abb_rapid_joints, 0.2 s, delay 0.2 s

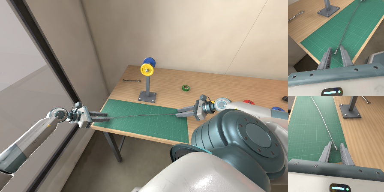R joints 104 133 -130 123 -81 30 -47, 301 -544 17, 69 26 -67, 35 -93 0, 32. L joints 59 14 -74 79 -84 53 -50, 596 -171 17, -12 -77 -63, -99 15 0, 33. Torso joints 686. Camera 114 -58 614, 54 -49 -69, -67 -74 0
T_ROB_R: MoveAbsJ [103.6,133.1,-130.1,123.5,-80.9,30.1,-46.6], vmax, fine, tool0;
T_ROB_R: g_MoveTo 32.0;
T_ROB_L: MoveAbsJ [58.8,13.6,-73.7,79.3,-84.4,53.4,-50.0], vmax, fine, tool0;
T_ROB_L: g_MoveTo 32.5;
Set_torso [686.4];

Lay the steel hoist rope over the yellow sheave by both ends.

T_ROB_R: g_MoveTo 0.0;
T_ROB_L: MoveAbsJ [58.8,13.7,-73.7,79.4,-84.4,53.4,-49.9], vmax, fine, tool0;
T_ROB_L: g_MoveTo 0.0;
